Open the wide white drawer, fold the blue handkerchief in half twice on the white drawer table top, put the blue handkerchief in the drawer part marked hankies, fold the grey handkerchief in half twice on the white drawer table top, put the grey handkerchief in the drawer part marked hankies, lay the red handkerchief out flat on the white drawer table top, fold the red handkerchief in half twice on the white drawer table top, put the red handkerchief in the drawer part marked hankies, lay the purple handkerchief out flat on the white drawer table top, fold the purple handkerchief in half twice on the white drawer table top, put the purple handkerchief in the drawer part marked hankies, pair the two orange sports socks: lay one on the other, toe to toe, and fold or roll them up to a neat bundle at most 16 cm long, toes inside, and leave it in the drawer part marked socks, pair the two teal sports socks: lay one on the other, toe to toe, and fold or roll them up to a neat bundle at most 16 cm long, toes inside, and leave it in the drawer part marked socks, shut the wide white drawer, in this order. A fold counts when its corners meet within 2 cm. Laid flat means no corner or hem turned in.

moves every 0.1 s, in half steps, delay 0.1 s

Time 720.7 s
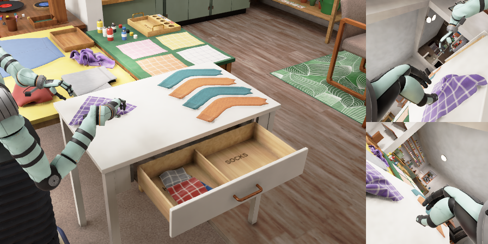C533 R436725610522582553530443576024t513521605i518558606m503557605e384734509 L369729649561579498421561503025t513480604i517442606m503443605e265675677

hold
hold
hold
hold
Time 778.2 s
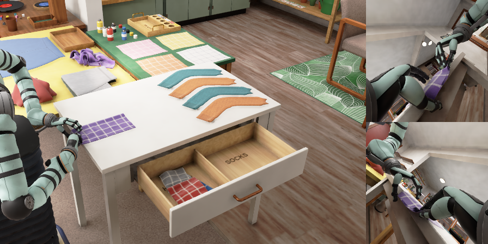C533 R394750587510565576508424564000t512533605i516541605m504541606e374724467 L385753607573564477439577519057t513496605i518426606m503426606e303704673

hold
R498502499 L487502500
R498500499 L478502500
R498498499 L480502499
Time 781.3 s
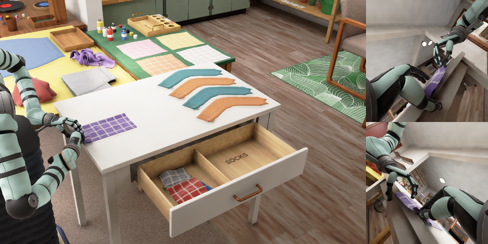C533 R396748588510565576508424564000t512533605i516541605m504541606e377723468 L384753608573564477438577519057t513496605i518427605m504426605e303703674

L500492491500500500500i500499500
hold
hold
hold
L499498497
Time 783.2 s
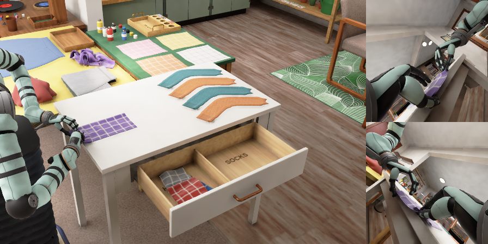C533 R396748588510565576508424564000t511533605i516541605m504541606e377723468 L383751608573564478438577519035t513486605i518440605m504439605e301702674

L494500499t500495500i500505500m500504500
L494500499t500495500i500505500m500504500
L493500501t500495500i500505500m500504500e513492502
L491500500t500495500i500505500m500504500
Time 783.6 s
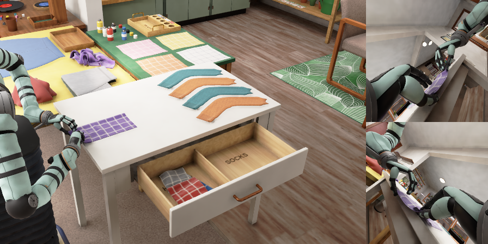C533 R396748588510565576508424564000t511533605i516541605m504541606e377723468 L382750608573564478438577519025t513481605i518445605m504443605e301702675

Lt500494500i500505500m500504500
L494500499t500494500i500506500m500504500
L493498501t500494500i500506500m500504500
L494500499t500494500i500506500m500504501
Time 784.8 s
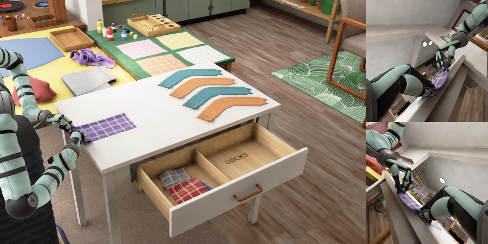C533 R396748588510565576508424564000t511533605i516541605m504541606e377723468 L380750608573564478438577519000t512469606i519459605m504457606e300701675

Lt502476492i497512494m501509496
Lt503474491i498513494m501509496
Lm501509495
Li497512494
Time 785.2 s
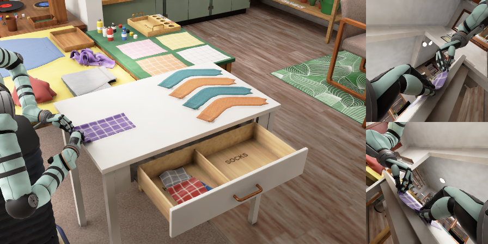C533 R396748588510565576508424564000t511533605i516541605m504541606e377723468 L380750608573564478438577519000t512468606i518460605m505458607e300701675

hold
hold
hold
R496492498499500502500 L498490499499500502500i499514494
R495482497497500505500 L502476501497500505500
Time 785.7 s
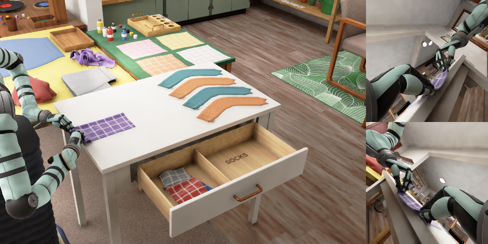C533 R396748588510565576508424564000t511533605i516541605m504541606e377723468 L380750608573565477438576519000t512468606i517459605m506457607e300701675

R495472497494500508500 L505464503496498509500
R496466498492502512500 L510456507494498513500
R505464503490502515500 L513456509492498516500e523452521
R513462509487502516500 L519458512489498517500e529448519
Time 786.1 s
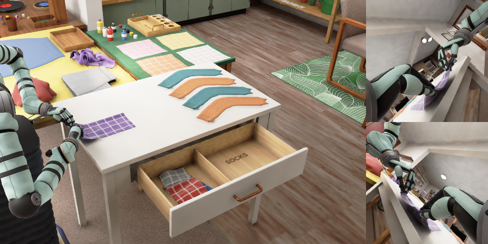C533 R396741588505569572515428568000t512533606i516541605m504541606e380721467 L382741610568569476432572515000t513468606i518459605m506457607e300695678

R523462516487502516500 L526460515489498517500
R530462521487502516500 L531462518491498518500
R531464522485502517500 L530464520490498520500
R531464522485504517500 L530466520489498521500
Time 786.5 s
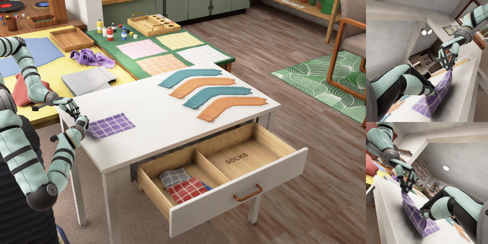C533 R402733592497576565524438574000t512533606i516541605m504541607e393716470 L388733614558576471422562508000t513468606i518460605m506457607e304684682

R531466522485504517500 L532468521491498522500
R531470522484502519500 L532468521491496522500
R533474523484502519500 L534472521489496521500e540436500
R535478524484502519500 L538478523489498521500
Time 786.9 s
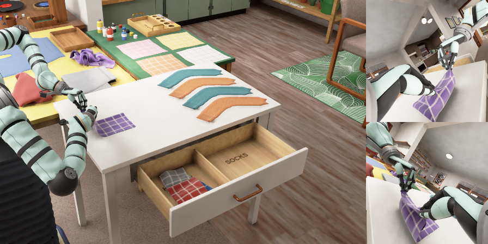C533 R409726597487582555534451581000t512533606i516542605m504541607e408708478 L396726618545582466413548502000t513468606i518459605m506457607e310671684

R538484526481502520500 L538484526490498524500
R538488528481502520500 L538490526489498526500
R538494528481502520500e556432562 L540494527489498526500
R538498528481500520500e547438562 L540498527490498524500
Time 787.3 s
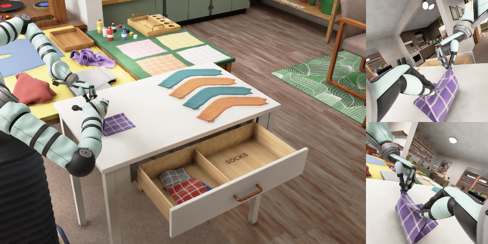C533 R418723603475586544541469586000t512533606i516542605m504541607e420697487 L404723624529586458405531497000t512468606i518459605m506457607e317658683

R538506526483500521500e536454563 L538506526491498522500
R534514526484502519500 L537514525491500522500
R532520525483502516500 L535522524491500522500
R530526524484500514500 L533528523492498521500
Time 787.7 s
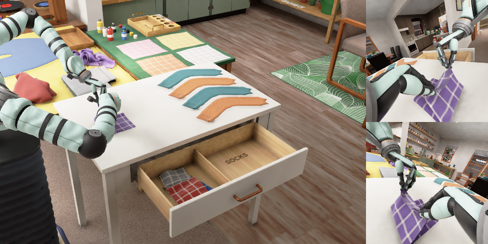C533 R427725609462586533545487588000t512533606i516542605m504541607e428686497 L413725630514586452401514495000t512468606i518459605m506457607e327649678

R528532521487500513500 L530532520495498520500
R524534519489500513500 L527536518494500517500
R523536516488500510500 L525538517495500515500
R522538518488502510500 L523540516496500513500
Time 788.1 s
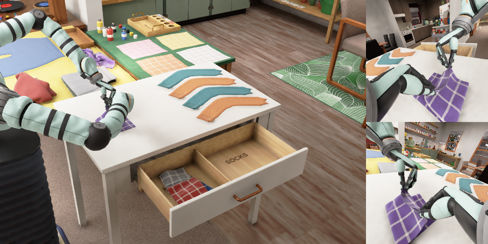C533 R435734614451584523545502589000t512533606i516541605m504541607e429686509 L421734635501584446400498495000t512468606i518459605m506457607e340649670

R522536518491502509500 L523536516497500510500
R524534519493500505500 L522532518498498508500
R527532518496500504500 L522530518498498508500
R525528517496502503500 L521528515499500506500
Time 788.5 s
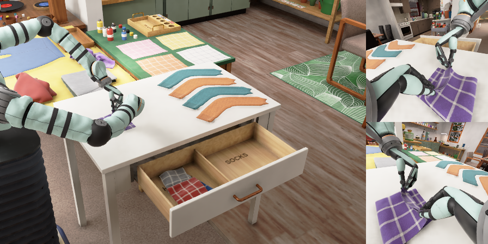C533 R440741618446582518545510589000t512533606i516541605m504541607e428689517 L426740639495583444401491495000t512468606i518459605m506457607e345653666

R518520513497502501500 L514522512498500504500
R510514507 L507514508499498502500
R504506502498500499500
L494502499
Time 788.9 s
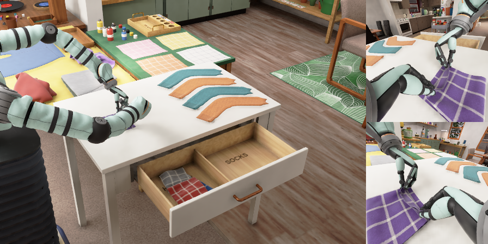C533 R445745621444581517545512589000t512533606i516541605m504541607e426692525 L431744642493582443401488495000t512468606i518459605m506457607e350659662

hold
hold
hold
R487490491501502498500 L486496493
R477480484502502496500 L477488488502500496500
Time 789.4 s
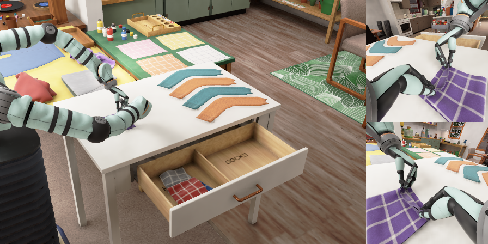C533 R445745621445582516544512589000t512533606i516541605m504541607e426692525 L431744642493582443401488495000t512468606i518459605m506457607e350660661

R470472479503502495500 L469476482503500495500
R463466475504502493500 L463470479503498495500
R462462474506502492500 L462468479504498493500
R463462475508500493500 L464464478505500489500
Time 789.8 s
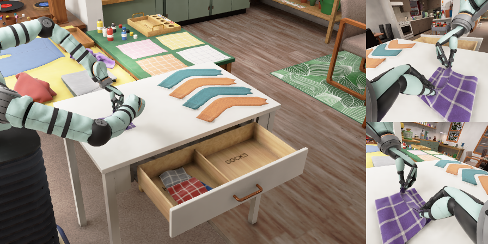C533 R439740617448583519546508588000t512533606i516541605m504541607e428689516 L426740638496583444401491494000t512468606i518459605m506457607e345653666

R464460478510500489500 L465460476506502487500
R464458478511500487500e504484478 L464458478507500486500
R463462475512500486500 L462462477507500481500
R460466473514500485500 L460468473508502479500
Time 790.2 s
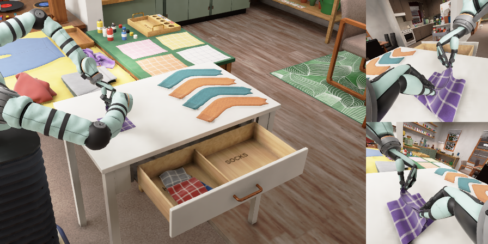C533 R432731613455586526547498588000t512533606i516541605m504541607e430684506 L419731634505586449400502493000t512468606i518459605m506457607e337647672

R453472472515498483500 L456474471508502479500
R452476471515498483500 L456478471508502479500
R459486475513498487500 L463484475507502481500
R469494482509498491500 L473492482504500487500
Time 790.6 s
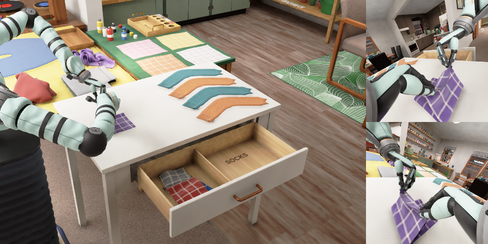C533 R425724607467587536546481587000t512533606i516541605m504541607e428685495 L411724629518587455402518495000t512468606i518460605m506457607e325649679

R482498491504498496500 L485498490501500494500
L494500495
R494502499
hold
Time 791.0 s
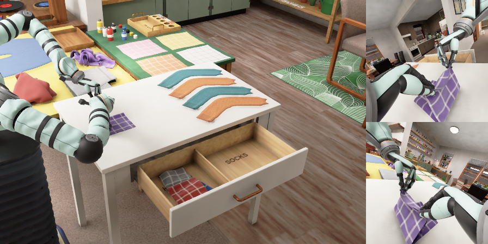C533 R421723605470587540544475586000t512533606i516541605m504541607e426687492 L407723627524587457403524496000t512468606i518460605m506457607e321653681

hold
R501506503496500504500 L504506504497500505500
R511512510491500509500 L513512511495500511500
R521518517487500513500 L521518515494500517500
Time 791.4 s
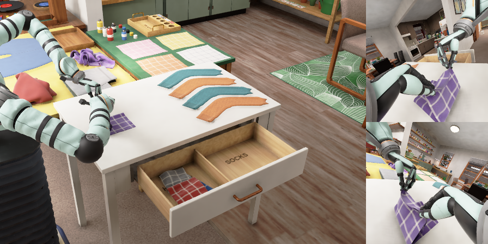C533 R422724606468587538544479587000t512533606i516541605m504541607e427685494 L409724627521587455402521495000t512468606i518460605m506457607e323651680

R523524521485500517500 L528522521492500521500
R524526519485500517500 L530526521492500521500
R522526518486500515500 L526528520493500519500
R521528517487502512500 L521528517495498515500
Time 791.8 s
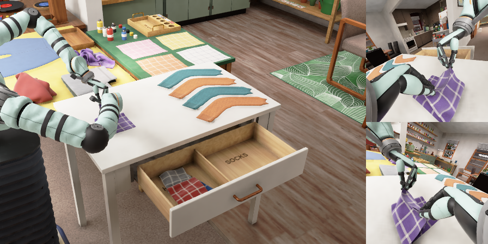C533 R427728610458586529546492589000t512533606i516541605m504541607e430682501 L414728631509586450400508495000t512468606i518460605m506457607e331648676

R519530516490502511500 L520532514496498513500
R520532514490500511500 L520534514496500513500
R521534515489500508500 L520534514496500513500e554540464
R521532515493500505500 L521532515496500509500e546546467
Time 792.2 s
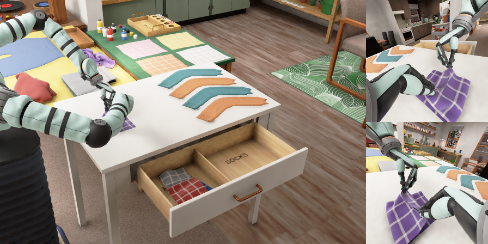C533 R433735614450584522546504589000t512533606i516541605m504541607e430684509 L419735635500584446400496495000t512468606i518460605m506457607e340649670

R521530515496502504500 L519530516496498507500e544546466
R521528515496502504500 L520528514499498506500e542550465
R520526514495500502500 L518526513500500504500e540554464
R517520511497500501500 L513522511498500504500
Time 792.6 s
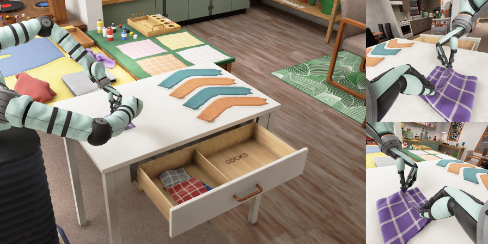C533 R439743618445582518545511588000t512533606i516541605m504541607e428689520 L426742639494582443401489495000t512468606i518459605m506457607e347656665

R510512507 L506514505
R502506501498502499500 L499506502
hold
L495500497502498501500
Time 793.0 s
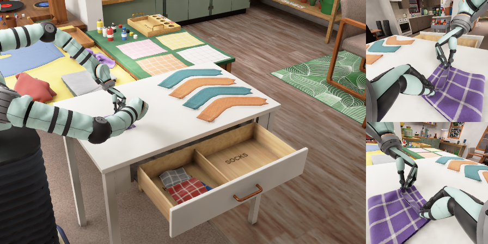C533 R442745620444581517545513588000t512533606i516541605m504541607e427690522 L428745641492582443401488495000t512468606i518459605m506457607e349658663

L495500497
hold
hold
hold
hold
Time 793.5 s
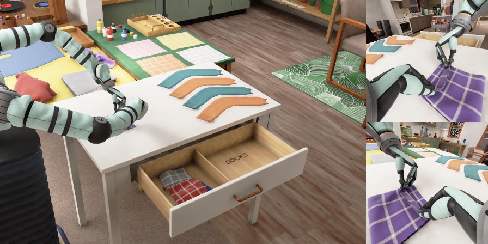C533 R442745620445582517546513588000t512533606i516541605m504541607e427690522 L428745640493582443401487495000t512468606i518459605m506457607e349658663

R496496498 L493502501
L495502502
hold
hold
hold
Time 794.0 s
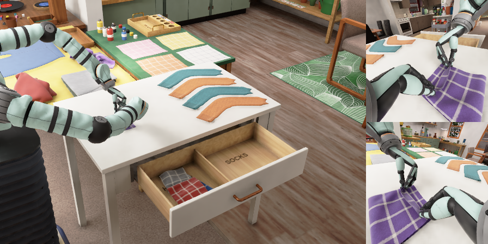C533 R442745620445582517546513588000t512533606i516541605m504541607e427690522 L428745641493582443401487495000t512468606i518459605m506457607e349658663

R500500500498500504500 L497504501497500505500
R505504503495500506500 L501508503494500508500
R507506504494500508500 L503508504494500508500
R504506502494500508500 L502508505496500509500
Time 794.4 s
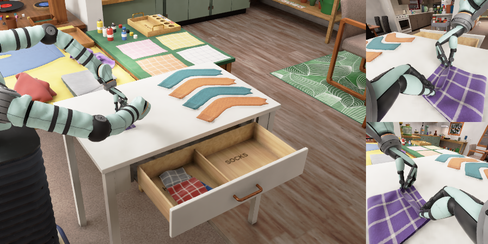C533 R443746621442580515545517588000t512533606i516541605m504541607e426690525 L429746642489580441402483495000t512468606i518459605m506457607e351660661

R498502499 L497504501
hold
R496498496500502500500
R496498496
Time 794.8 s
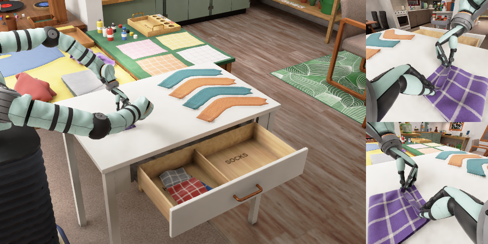C533 R444747621439578513544520587000t512533606i516541605m504541607e425691529 L430746642487578439402480496000t512468606i518459605m506457607e353662659

hold
Rt503521492 Lt502476491i498513494m498510495
R496496496t502513494i501494497m499497497 Lt502483494i499506497m497505496
Rt501500498i502508501m499509500 L490496497t501498498i500492501m498495498
R494494495t501490499i502513500m500513499 Lt500510498i500486500m499485500
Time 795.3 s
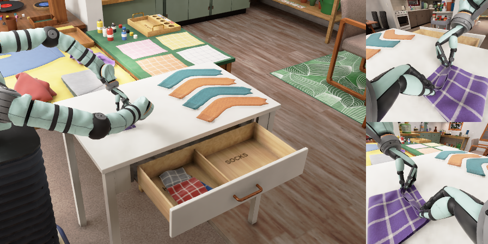C533 R444747621439578513544520587000t512533605i517542605m503542606e425691529 L430747642487578439402480496000t512467606i518458605m504457606e353662659

R493492496t501488500i501516501m500513500 L492496498t501512499i500484501m500485500
R495494497i500511499m500509499 Lt500512499i500489499m500490499
Rt500495500i500504500 Lt500505500i500495500m500497499
Rt500499500 Li500499500
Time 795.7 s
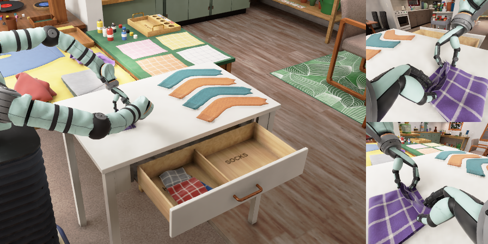C533 R444746621439578513544520587022t513522605i518557605m503556605e426690529 L430746642487578439402480496023t513478604i518443605m504443605e353662659

Li500501500
L491500496m500501500
R496496496
R499496497 L496498500
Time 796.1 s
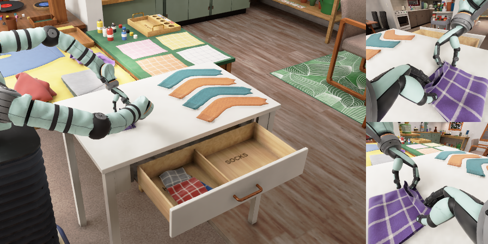C533 R444746621439578513544520587022t513522605i518557606m503557605e426690529 L430746642487578439402480496022t513478605i518444605m504443605e353662659

R504496502 L500498504
R507494504 L504498506
R509492504 L504494506500500500500e515558474
R505486503503500495500 L503490504502500496500
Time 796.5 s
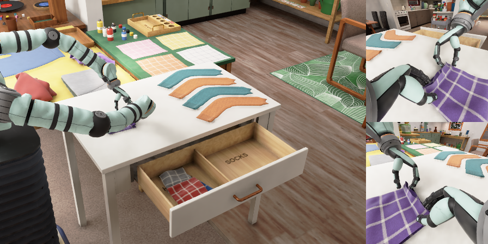C533 R446746623439578513544520587022t513522605i518557606m503557605e425690531 L432745644486578439402480496022t513478605i518444605m504444605e353663657

R501480503504500491500 L500488504505498494500
R500476500505500489500 L497482501507500490500
R496476498506500487500 L493480496507500490500
R495474497509500487500 L491478496508500488500
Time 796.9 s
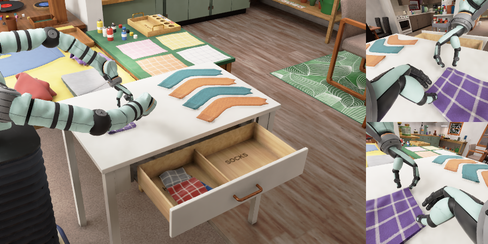C533 R449742624444581516545514588022t513522605i518557606m503557605e426688530 L435742646492582443401486495022t513478605i518444605m504444605e352661659

R493476496509500487500 L489478495506500487500
R494480495507500490500 L490482497505500489500
R493484496505500494500 L492488498505500494500
L493494496
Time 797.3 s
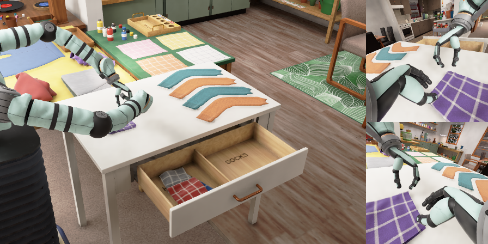C533 R448738624450584520546506589022t513522605i518557606m503557605e427687527 L435738645498584446400494495022t513478605i518444605m504444605e349658662

L493498496501500498500
hold
hold
hold
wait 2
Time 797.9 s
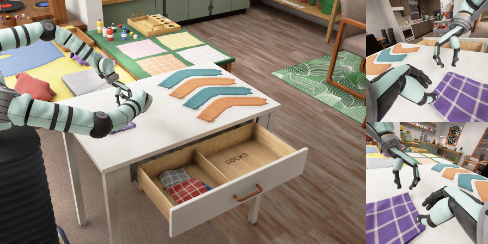C533 R448738624450584521546505589022t513522605i518557606m503557605e427687526 L435738645498585447400495495022t513478605i518444605m504444605e349657663

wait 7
R488496496504496493500e493502528 L489500495505494498500
R479496496508490488500 L486500493512490495500
R471496495512484486500 L480500490515486492500
R467498495515480483500 L477500488519484489500
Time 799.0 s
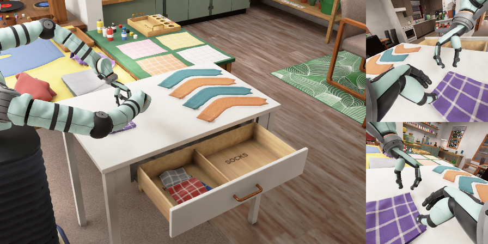C533 R447738624453586521542501591022t513522605i518557606m503557605e428687524 L434738645502587451400497491022t513478605i518444605m504444605e348655664

R466500496518478482500 L477500488521482488500
R466500496517480484500 L479502489521482488500
R469500496515480483500 L480502490521482488500
R470500496516478481500 L481502488521482488500
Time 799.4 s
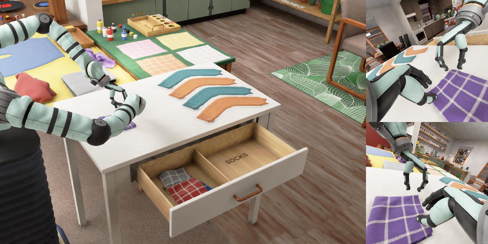C533 R440738624460588525527485595022t513522605i518557606m503557605e426692520 L430738643516593465403508478022t513478605i518444605m504444605e345650666

R470502496518478482500 L481504488521482488500e510520494
R473502496518478482500 L483504489521482488500e508532497
R475502496518478482500 L482506491522482491500e513534493
R479502496515478483500 L484506492523482489500e513538491
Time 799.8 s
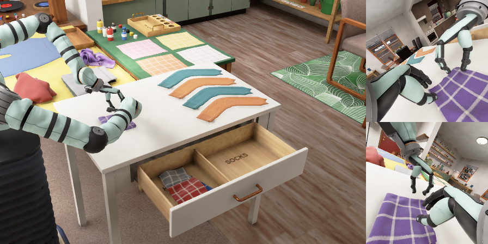C533 R435739624468590531507470595022t513522605i518557606m503557605e424698517 L428738642528595483408521468022t513478605i518444605m504444605e344651667

R482502496515478483500 L487506491521482488500e513548493
R482504496518478482500 L489506490521482488500
R484504496518478482500 L491506491521482488500
R487504496515478483500 L490506493521482488500
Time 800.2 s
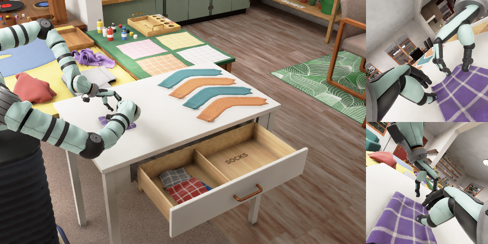C533 R432739624474589537486458590022t513522605i518557606m503557605e421703517 L425739641536593503415534460022t513478605i518444605m504444605e345658667

R491504496515478483500 L490508493521482488500e517556479
R492504498515480483500 L495508493521482488500e512566481
R494510499510488489500 L496512496515488492500
R495516497504496496500 L494518499
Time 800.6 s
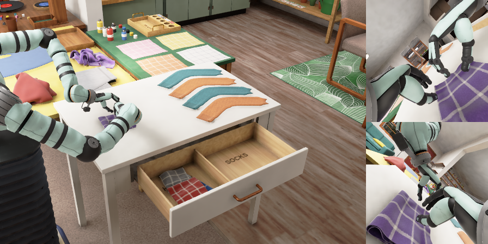C533 R431740624479587544466451580022t513522605i518557606m503557605e418707519 L425740640542588523424548456022t513478605i518444605m504444605e347668664

R497522496 L496524498
R497526496 L496528498
R496522498 L496524500
R495516497 L496518498
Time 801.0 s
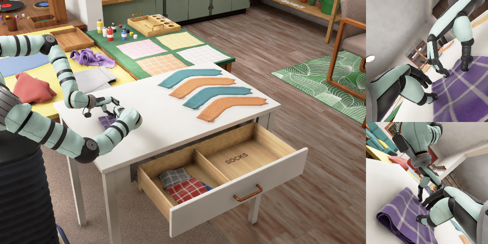C533 R431745624480587546464450579022t513522605i518557606m503557605e415710520 L425745640543587526426550455022t513478605i518444605m504444605e347674663

L496510498
hold
hold
Rt500497500 Lt500503500
